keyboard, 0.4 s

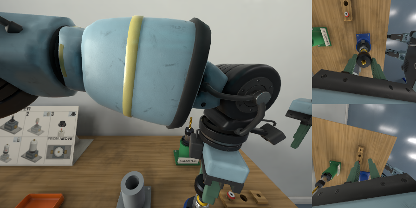R 397 208 211, 1 100 0, 43 -1 -90, 26. L 110 243 147, 0 100 -1, -27 -1 -96, 41. Head 0 22. Camera 482, 0 37 93, 100 0 0

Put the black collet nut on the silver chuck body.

L> f41 q3 x10
